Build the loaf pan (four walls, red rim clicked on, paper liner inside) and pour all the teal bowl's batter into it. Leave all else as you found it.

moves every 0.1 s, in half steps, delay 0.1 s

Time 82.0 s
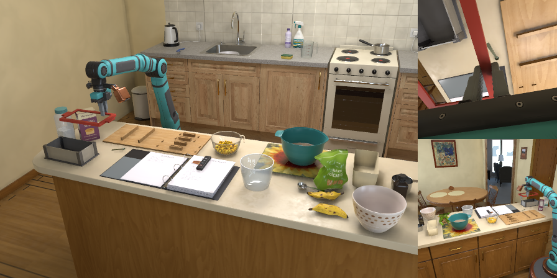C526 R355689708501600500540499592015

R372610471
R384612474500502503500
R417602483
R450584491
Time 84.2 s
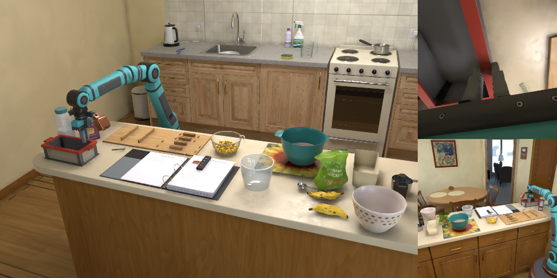C526 R330720702500600500541500591015

R501500502500500500515
hold
hold
hold
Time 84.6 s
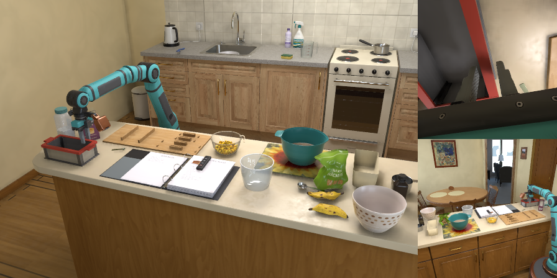C526 R330720702500600500541500591030

R501492502500500500508
R498474501
R490454497500500500527
R469454487
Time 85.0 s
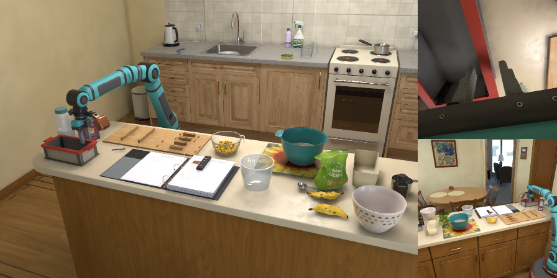C526 R330719702500600500541500591038

R445468478500500500532
R426486469
R420496466500500500523
R426504469
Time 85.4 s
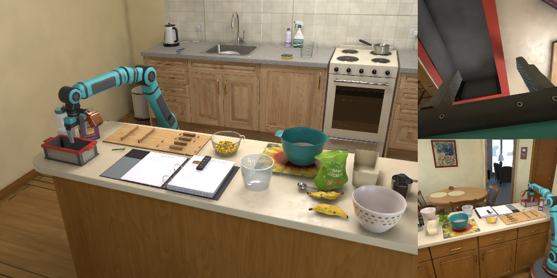C526 R321714698500600500541499591102

R437510476
R460518484
R480520492
R493522497
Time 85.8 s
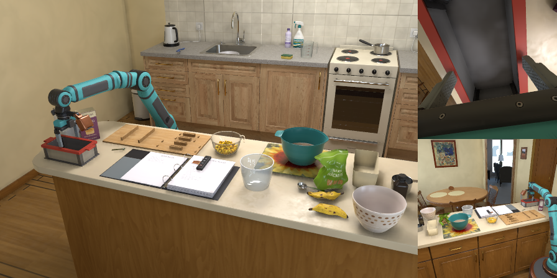C526 R311716694501600500541499591110

R500522500
R501524502
R500530500
hold
R500530500
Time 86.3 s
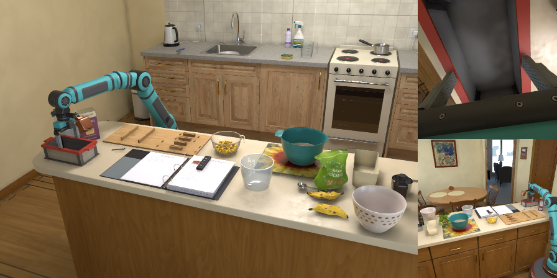C526 R311717694500600500541500591109

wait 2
R501502502
R506474501500502500500
R530440501500508500500
R566410503500516500500
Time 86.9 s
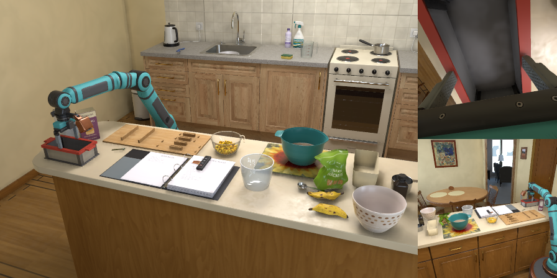C526 R311717694500600500541500591110

R614414503498526501500
R649442500498534501500
R667470497500538500500
R674480497500540500500
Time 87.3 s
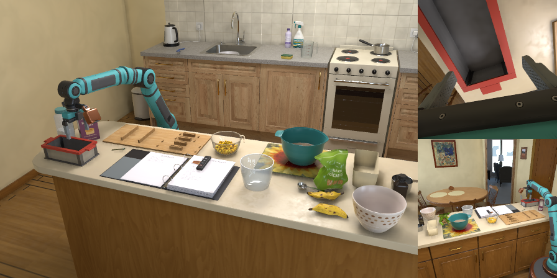C526 R328705694500600500554500584110

R677482498500542500500
R677482498499542498500
R677482498499542498500
R675482499499540498500
